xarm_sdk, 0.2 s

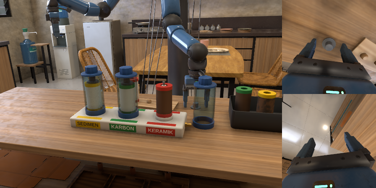R 620 -150 294, 0 0 -100, 0 100 0, 94. L 145 587 18, 1 0 -100, 89 -45 1, 78. Base. Camera 732 1419 409, -35 -88 -32, -92 39 -4
right.set_servo_cartesian([620.3, -149.8, 293.8, -180.0, 0.0, 180.0])
right.set_gripper_position(850)
left.set_servo_cartesian([144.8, 587.4, 18.1, 179.7, 0.0, 63.3])
left.set_gripper_position(708)
base.move(0.0, 0.0, 0.0)

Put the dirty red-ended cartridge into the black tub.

right.set_servo_cartesian([620.5, -149.5, 293.7, -180.0, 0.0, 180.0])
left.set_servo_cartesian([145.0, 587.4, 29.8, 179.7, 0.0, 63.3])
base.move(0.1, 0.1, 0.0)
